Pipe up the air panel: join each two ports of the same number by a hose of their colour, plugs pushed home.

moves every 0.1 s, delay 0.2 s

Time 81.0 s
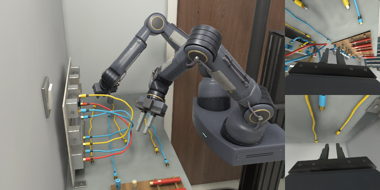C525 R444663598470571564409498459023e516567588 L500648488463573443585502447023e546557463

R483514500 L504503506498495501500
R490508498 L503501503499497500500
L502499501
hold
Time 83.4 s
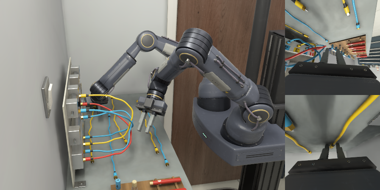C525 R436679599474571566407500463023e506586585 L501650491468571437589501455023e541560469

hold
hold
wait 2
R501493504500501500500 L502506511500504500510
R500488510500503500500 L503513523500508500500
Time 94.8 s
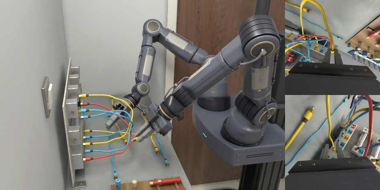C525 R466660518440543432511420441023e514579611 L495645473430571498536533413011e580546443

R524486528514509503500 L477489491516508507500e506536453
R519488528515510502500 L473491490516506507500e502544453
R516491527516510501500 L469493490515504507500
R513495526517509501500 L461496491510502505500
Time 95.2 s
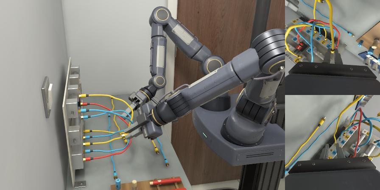C525 R481655530431551448506432427023e527558603 L484639469424560526519558421011e585560424

R510497525517508500500 L457499492e466509504
R508499524517508499500 L460500495e466501512
R507499521516508499500 L469499495500500500500e472498514
R505500513510505500500 L484498497
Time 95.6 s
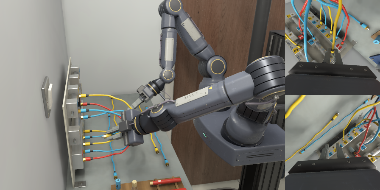C525 R485653540426559468497450414023e534550597 L469638465422552535513568428011e577566421

hold
hold
hold
hold
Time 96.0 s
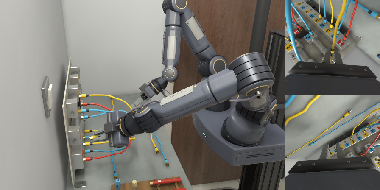C525 R487653546424563483490464407023e538547591 L460638463422552535513569428011e570566425

R501499500
hold
L501499502
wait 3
L494497498500501501500
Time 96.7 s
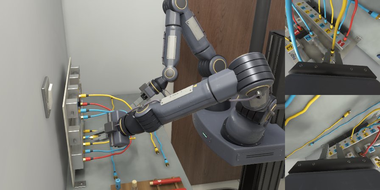C525 R487653546424563483490463407023e538547591 L460638464422552535513568428011e570566425

L487495495499501502500
L487497496499501502500
L489498498
L489498498500499501500
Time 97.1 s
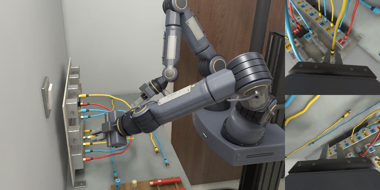C525 R487653546424563483490463407023e538547591 L457637462422551536511568428011e568566426

L489498498500498501500
L486498496499498502500
L482498495499497503500
L483498495
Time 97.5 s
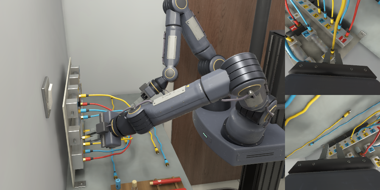C525 R487653546424563483490463407023e538547591 L453637462421550536511568428011e565567427

hold
hold
L495499498499498501500
L501499500500500501512
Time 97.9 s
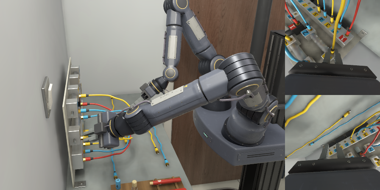C525 R488653546424563483490463407023e538547591 L452637461421550536511568428011e564567428

L502499501500500501500
hold
hold
hold
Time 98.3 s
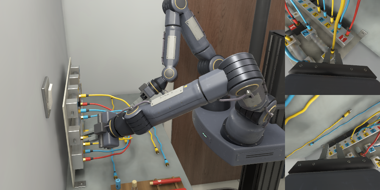C525 R487653546424563483490464407023e538547591 L452637461421550536510568428016e564567428

hold
R501500501500501500500 L504499500
R499501505502506500500 L517498502
R497502509503511500500 L530497503500500499500
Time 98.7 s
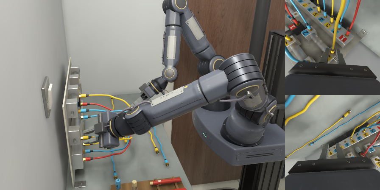C525 R487653546424563483490463407023e538547591 L452637461421550535510568428023e565567427

R495504513504515500500 L534496503
R492505517505517499500 L533496504500499499500e527495492
R490506519505518498500 L539497506e532497490
R489506521505518498500 L546498507500499499500e537496490
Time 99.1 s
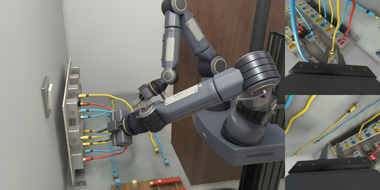C525 R485655550423564500474468409023e536547586 L464636462421551535511568428023e573565424

R487507523506518497500 L546499508497498498500e535493495
R486507524505518495500 L540500508494497497500e529488504
R484507525505518495500 L535500508492494496500e522481514
R483507525504517495500 L531499507490492495500e515476521
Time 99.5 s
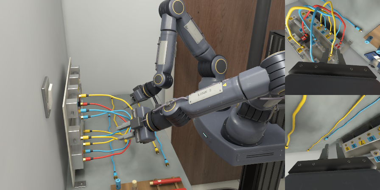C525 R479658560431567528446478419023e532550580 L485636465422555530516564425023e591561422

R481507524504517494500 L528500506488491494500e508471529
R481507523504518494500 L525501504487491494500e503469535
R481508520504517493500 L522501503487490493500e500473536
R481508518504516493500 L520500503488489493500e498481529
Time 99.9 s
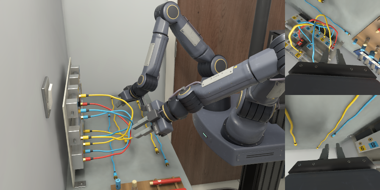C525 R471661569445569547427487433023e528554578 L495636467423563512529552419023e596553429

R481509514503515494500 L520500503488488492500
R482511509502512495500 L518501501488488492500
R482513504 L517501501488489492500
R484513500 L515501501490491492500
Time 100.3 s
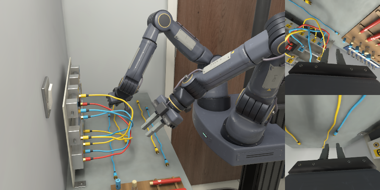C525 R463665576465571561413498451023e520562576 L504636468431571488548532418023e595544442

R490508499 L510500501494494495500
hold
R501499500500500500500 L501499500
R501499500
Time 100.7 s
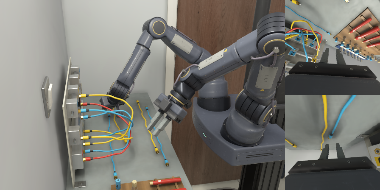C525 R457670576468571562411500454023e515569574 L508636468440574472559518421023e589545442

hold
hold
R503510501500501501500
R504521502500502501500
R503523502
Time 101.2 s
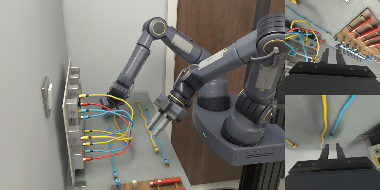C525 R457671576468571563411500455023e514570574 L508636468439574472559518421023e589545442

R501518501500501500500
R501510500
hold
hold
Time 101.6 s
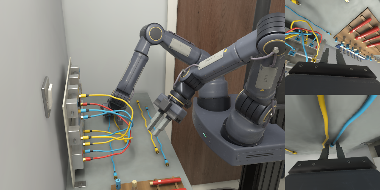C525 R458679576469571564410500456023e512575572 L508636468439574472559518421023e589545442

R501501500500500500477
hold
hold
hold
hold
